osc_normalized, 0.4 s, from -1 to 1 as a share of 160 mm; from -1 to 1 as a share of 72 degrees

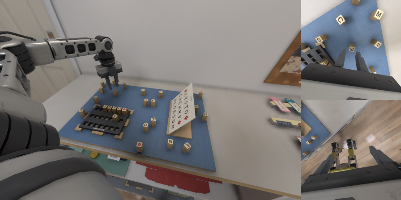R 290 -170 264, 0 0 -100, 0 -100 0, 110. L 410 528 85, 0 0 -100, 97 -23 0, 30. Base. Head 37 40. Camera 108 51 432, 61 46 -65, 60 -80 0

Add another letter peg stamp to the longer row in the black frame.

[0.000, 0.000, 0.000, 0.000, 0.000, 0.000, -1.00, 0.025, 0.014, -0.057, -0.001, 0.001, 0.061, 0.46, 0.000, 0.000, 0.000, 0.000, 0.000]
